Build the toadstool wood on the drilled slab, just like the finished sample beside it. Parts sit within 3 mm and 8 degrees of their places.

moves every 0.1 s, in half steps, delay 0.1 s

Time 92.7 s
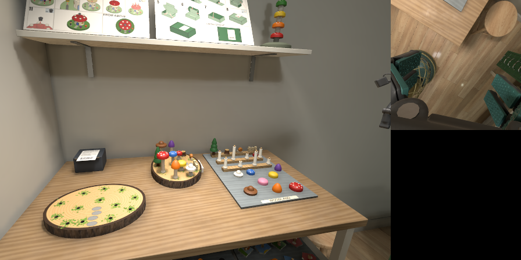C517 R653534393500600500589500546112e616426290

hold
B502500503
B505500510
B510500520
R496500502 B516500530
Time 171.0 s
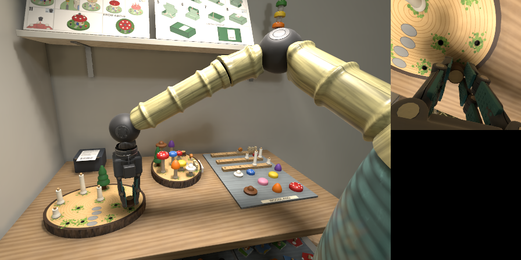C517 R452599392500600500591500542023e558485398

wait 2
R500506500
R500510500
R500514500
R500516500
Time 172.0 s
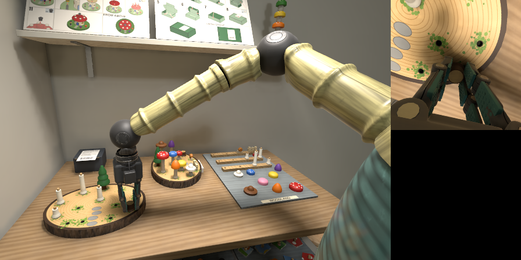C517 R452604392500600500591500542024e556487398

hold
hold
R500506500500500500515
hold
hold
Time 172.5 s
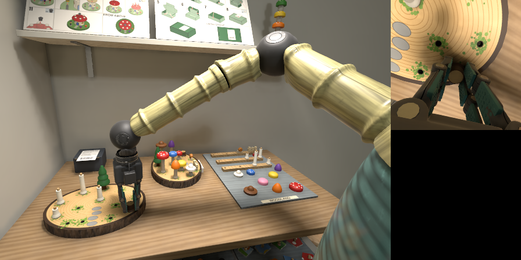C517 R452605392500600500591500542033e556487398

hold
R500486498
R500468500e512488500
R510448506e526478501
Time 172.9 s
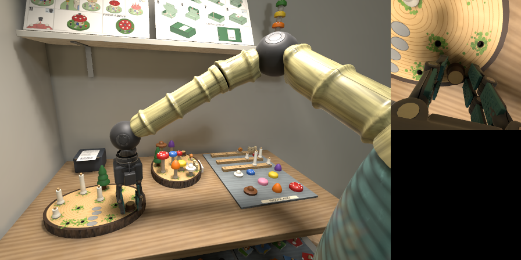C517 R452603392500600500591500542039e557486398

R526436519e544468501
R545436533e560468508
R567448546e578472514
R579464556e586478516
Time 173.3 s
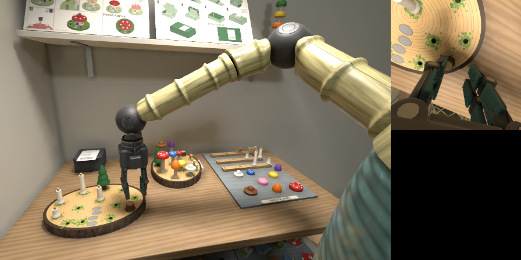C517 R459590397500600500591500542039e570479400

R584478560e588488518
R586486562e586494518
R586492560e586498516
R586494560e584502514
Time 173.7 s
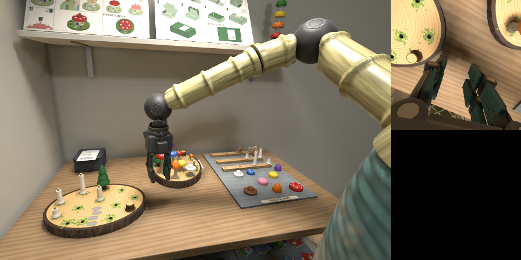C517 R478585411500600500591500542039e590477404

R588496560e584504512
R586494562e582504508
R586494562e580504504
R586494560e580506502
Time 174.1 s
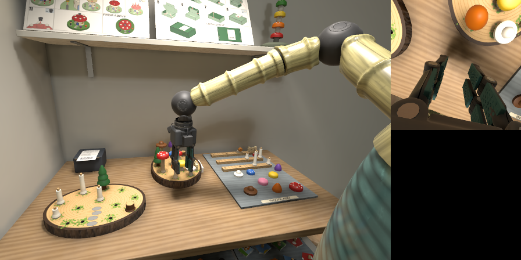C517 R497584424499600500591501542039e608478406

R586494560e578510502
R588494562e576512500
R586494562e574512498
R586494560e570514496
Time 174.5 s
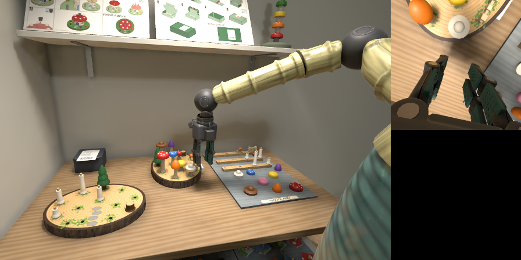C517 R517583438500600500591501542039e626481406

R586494560e568514494
R586494560e566514492
R586494562e562516492
R586496562e558518492
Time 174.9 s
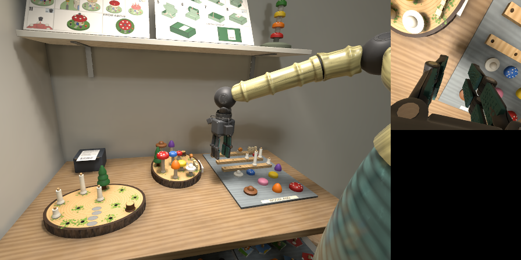C517 R536582451500600500591501542039e641485404

R586494560e556518489
R586492560e552518489
R586494560e548518489
R586496560e544518491
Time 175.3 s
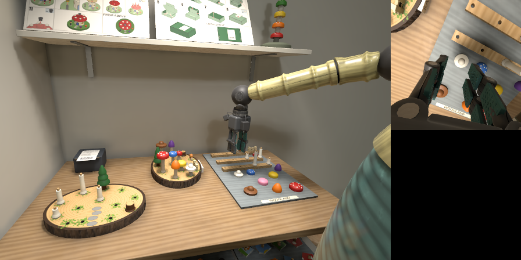C517 R555581465500600499591501542039e653489402

R586496560e540518491
R581498558e534518493
R573504552e528520495
R557512539e520518499
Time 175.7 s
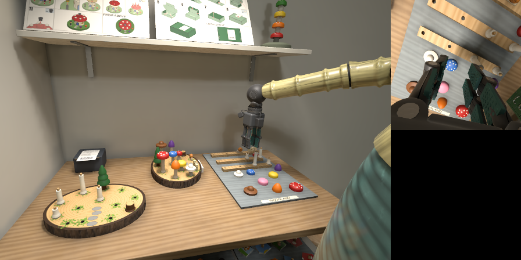C517 R574580478499600499591501542039e661494400

R533518525
R516516512
R504508502
R498500498
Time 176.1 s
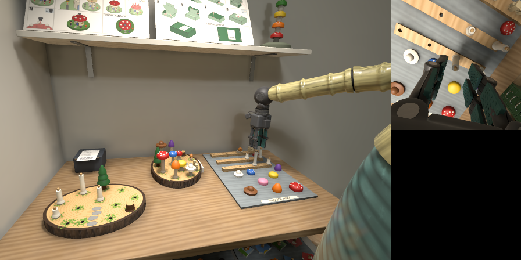C517 R581584483500600499591500542039e663496401

hold
hold
hold
R498516498
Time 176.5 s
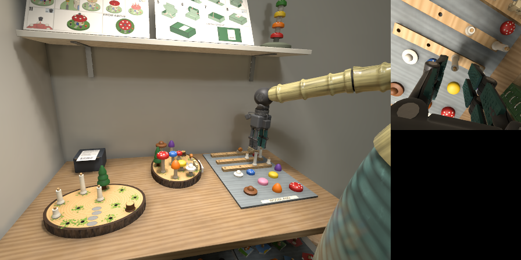C517 R581584483500600500591500542039e663496401

R498534498
R498552498
R498560498e498524510
R500560498e498528512
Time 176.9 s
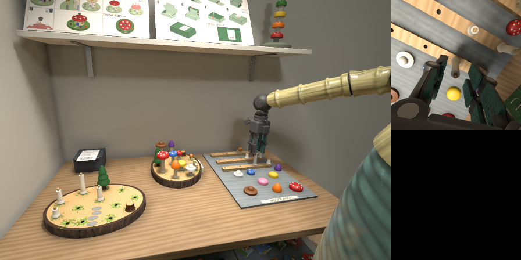C517 R581594483500600500591500542039e661499403

R500552500e498524510
R500538500
R498526498
R498512498
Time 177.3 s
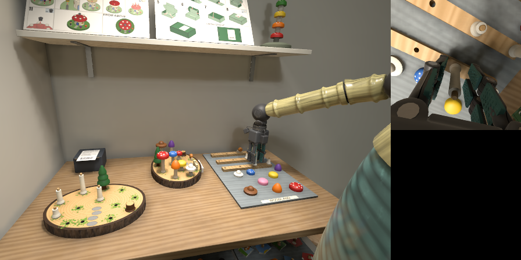C517 R581603483500600500591500542039e661503404

hold
hold
hold
R500498498500500500461
hold
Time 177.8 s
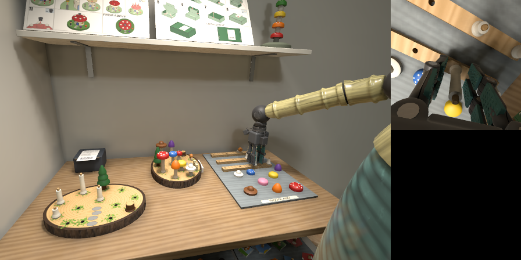C517 R581604483500600500591500542039e661503404

hold
hold
hold
hold
R498490500
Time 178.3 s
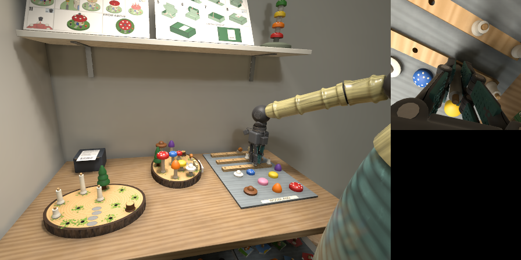C517 R581604483500600500591500542012e661503404

R498472500
R498450498
R494428496e506472486
R482412492500502500500e502468486
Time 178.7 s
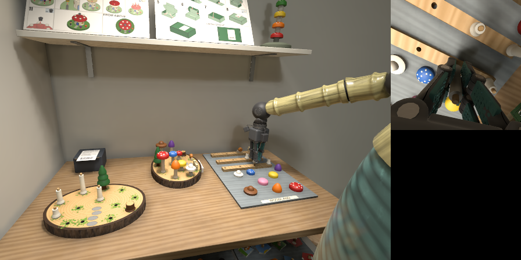C517 R581596483500600500591500542012e662499402

R464408483e490464490
R443418475500502498500e474460495
R425438466e462462501
R411460460500502500500e454470507
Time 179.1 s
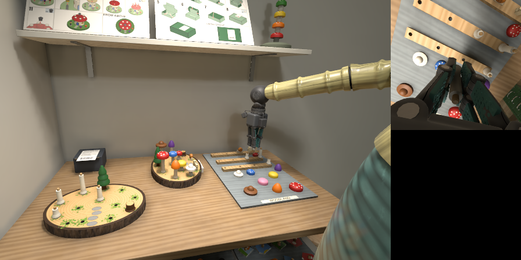C517 R571578479500600500591500541012e657490401

R405478458e448474509
R403490457500502500500e442478512
R403498455500504500500e440482512
R401502455e436484512
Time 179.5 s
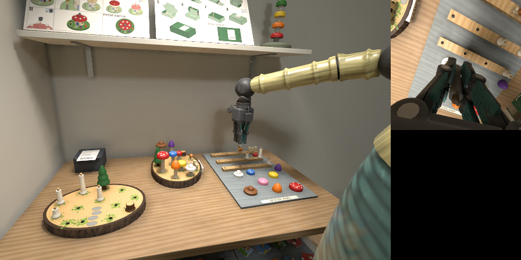C517 R551574470501600500592499539012e644485403

R403500455500502502500e434486512
R403500457500504502500e432486510
R403502455e428488510
R401502455498502500500e426490508
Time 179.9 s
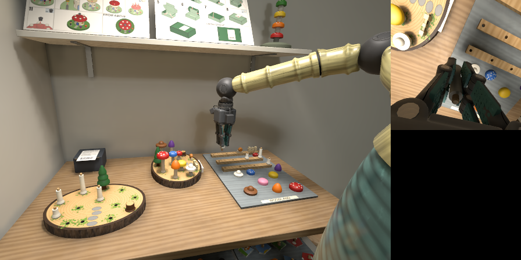C517 R529574460500600500593499536012e629482406

R401500455500504500500e424490506
R403500455e424490502
R403500455500502502500e422492500
R403500457500504502500e420496500
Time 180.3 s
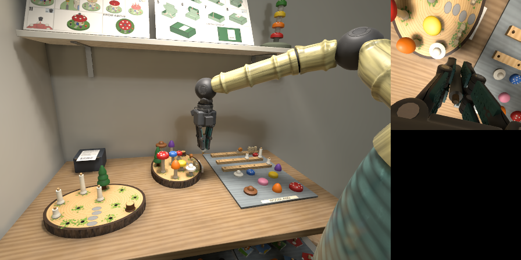C517 R511575451501600500594499534012e615480406

R403502457e420496498
R403502455500502500500e418498494
R403500455500504500500e418500492
R405500456e418504490
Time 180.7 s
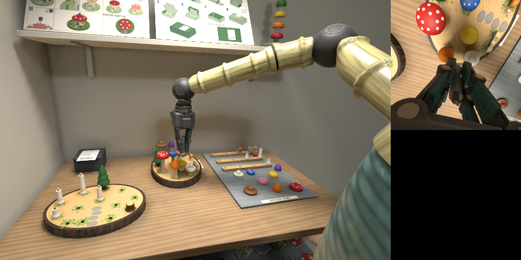C517 R486575441501600500595499532012e592480405

R405500456500502502500e418504488
R403502457500504502500e416506484
R403502457e414510482
R403508455500502500500e414516482
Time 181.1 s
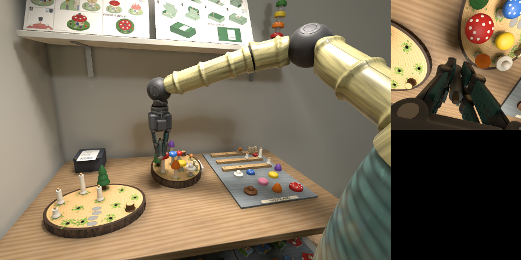C517 R465575431501600500596500529012e573481402

R405512458e414520480
R409526460500502502500e416526480
R417548462e422536482
R433564470502502502500e434542488
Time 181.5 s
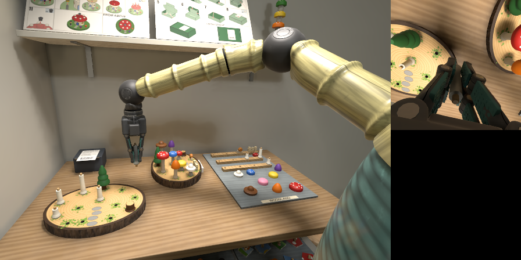C517 R445580422501600499596499528012e554487397

R456574481e452544497
R480566489500502502500e472534501
R494552496e488526504
R500532500e496516504
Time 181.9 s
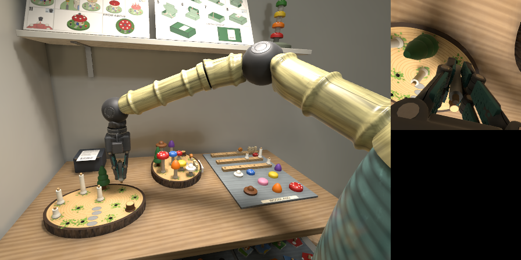C517 R436594418500600500596500527012e546495397

Re500508504
hold
hold
hold
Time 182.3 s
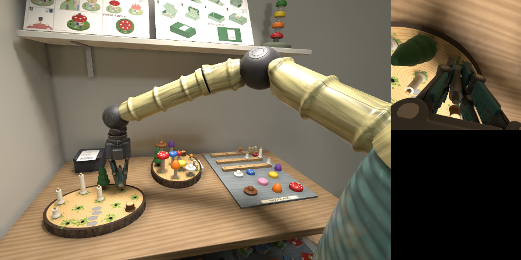C517 R436597418500600500596500527012e546496397

hold
R500504500
R502510500
R502514500
R500516500
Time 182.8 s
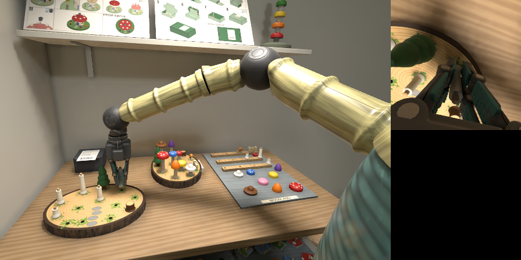C517 R436599418500600500596500527012e546497398

R500520498
R500522498
R500514500
hold
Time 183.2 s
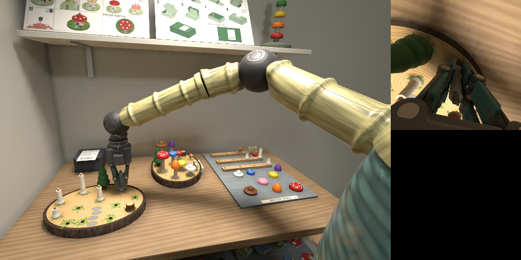C517 R436602418500600500596500527012e545498398

R500506500
hold
R500506500500500500524
hold
hold
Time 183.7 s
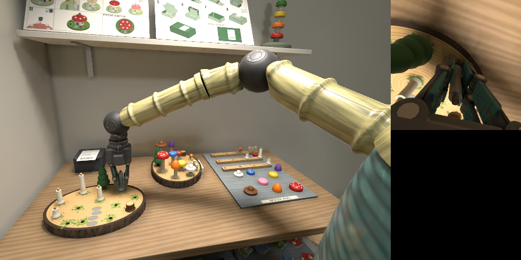C517 R436603418500600500596500527033e545499398

hold
R500494498
R500478500
R500456500e508482498
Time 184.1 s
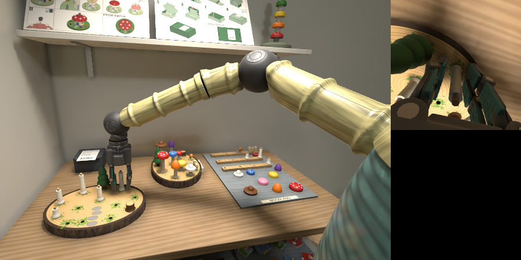C517 R436601418500600500596500527036e546498397

R500432500e512470494
R500416500e512460488
R502402500e512456488
R510400504e520456491
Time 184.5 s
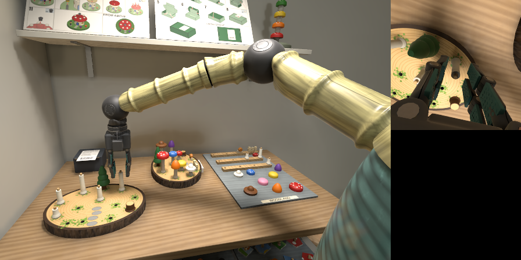C517 R436584418500600500596500527036e549489395

R537424523e542462503
R567454542e564470518
R587484552e575480526
R593500556e579490528
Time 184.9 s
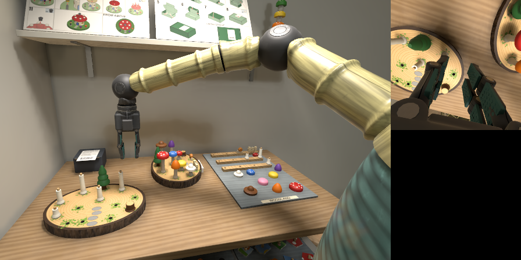C517 R449572426499600500596501527036e562482398

R591510554500500498500e577498526
R591514554e573498524
R591516554e573502524
R589514554e573504522
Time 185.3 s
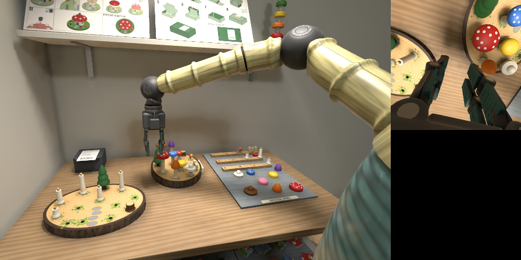C517 R469575438500600500596500527036e579482404

R591516554e574506518
R589516552e572508516
R589516552e570510514
R591516554e570510512
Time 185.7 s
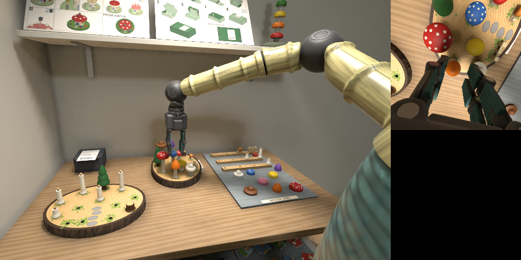C517 R489579450500600500596500527036e595484408

R591516554e568510510
R591516554e566512510
R589516554e566514508
R589516554e564516506
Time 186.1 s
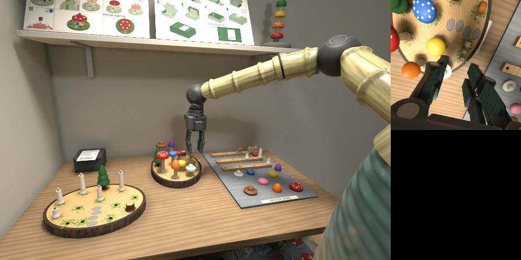C517 R509582462500600500596500527036e610487410

R589516554e562518504
R591516552e560518502
R589514552e556518501
R589514552e552518501
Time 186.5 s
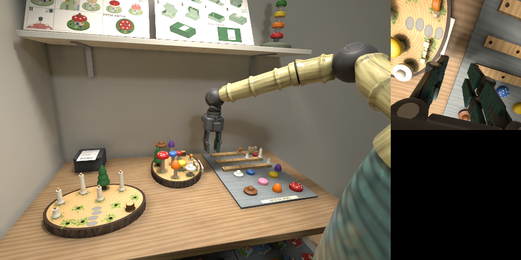C517 R529586474500600500596500527036e624491411

R589516552e552520499
R589516554e550522499
R589514554e546522499
R589516552e542522499
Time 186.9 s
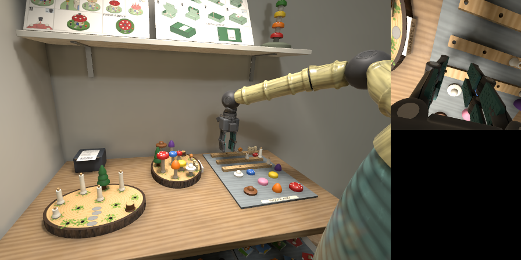C517 R546589485500600500596500527036e632494411

R591516552e540524499
R589516552e538526499
R581514548
R569512542
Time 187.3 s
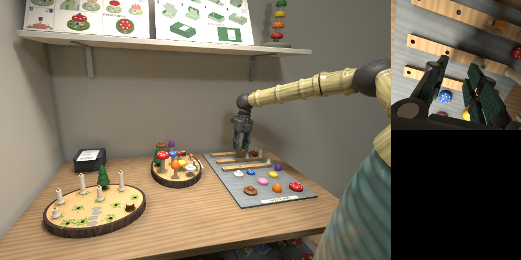C517 R568593498500600500596500527036e643501410

R547510527
R528510517
R512506506
R502502500
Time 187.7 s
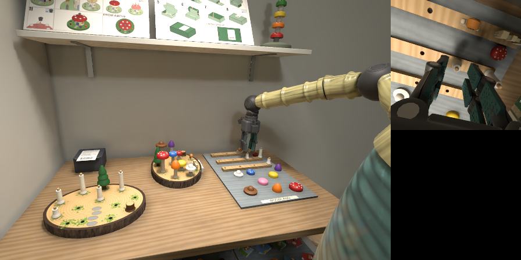C517 R576596502500600500596500527036e645503411

hold
hold
hold
R500510500
R500522500
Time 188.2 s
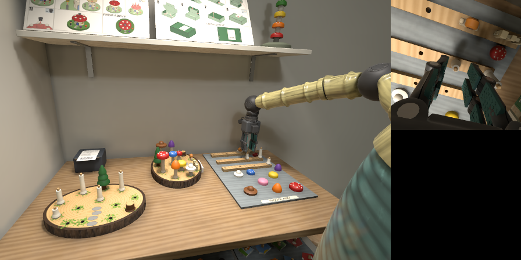C517 R576596502500600500596500527036e645503411

R500530498e504518504
R500530498
R500524500
R498514500
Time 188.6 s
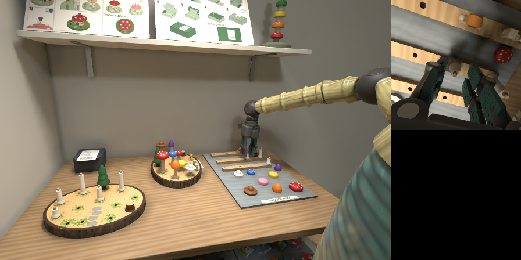C517 R576603502500600500596500527036e645507412

R498506498
hold
hold
hold
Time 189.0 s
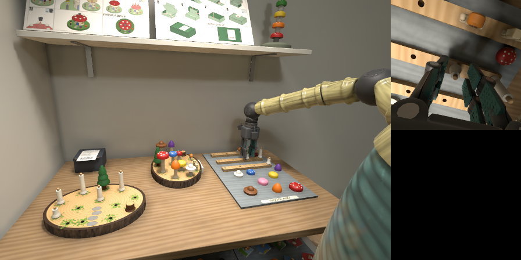C517 R576604502500600500596500527036e645507412

R498498500500500500464
hold
hold
hold
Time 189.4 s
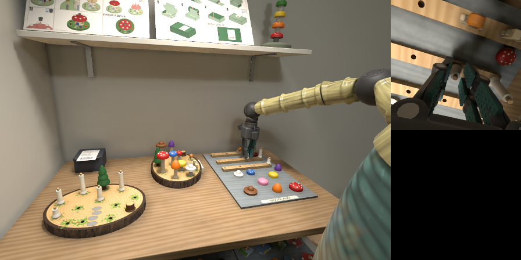C517 R576604502500600500596500527010e644507412

hold
hold
R500496498
R500482498
R498460498
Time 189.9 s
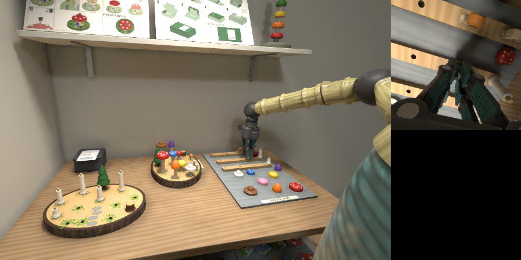C517 R576602502500600500596500527010e645506412

R494434496
R488416492e504468488
R472408481e502464486
R457412471e492458486
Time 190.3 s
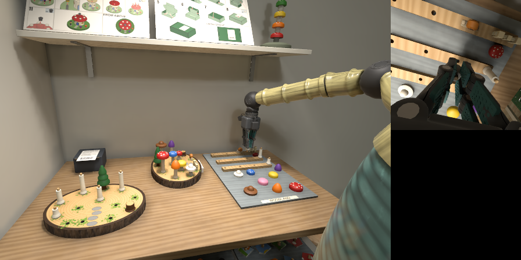C517 R573586500500600500596500527010e646499409

R437428458e480456489
R421448448e474462493
R413472442e468470497
R410488440e464476499
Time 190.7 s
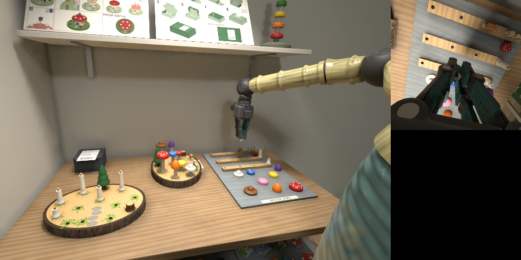C517 R557574490500600500596499527010e640490407

R410498440e460482501
R408498440e458482501
R408500440e454484503
R410500440e452484503
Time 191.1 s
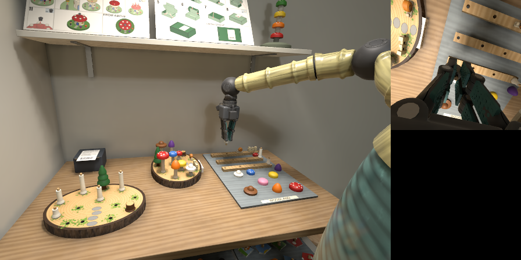C517 R537574477501600500596499527010e631486407

R410502438e448484501
R410500438e444484501
R408500440e442488501
R410500440e438488498
